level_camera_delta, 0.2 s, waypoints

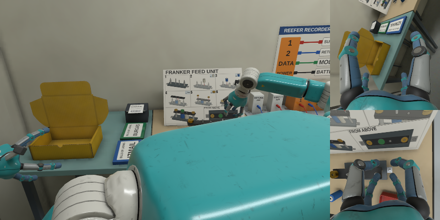R 298 424 949, -15 87 48, 61 46 -64, 36, tips 0 -25 123, 25 0 123, 0 25 123, -25 0 123. L -366 349 516, 38 37 85, 87 19 -46, 126, tips 0 73 123, 73 0 123, 0 -73 123, -73 0 123. Base. Camera 532, -1 40 92, 100 3 0

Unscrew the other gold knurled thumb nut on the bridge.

R471495498495544526500t500501500i499500500m500500500r500500500 L500500500 B500500500
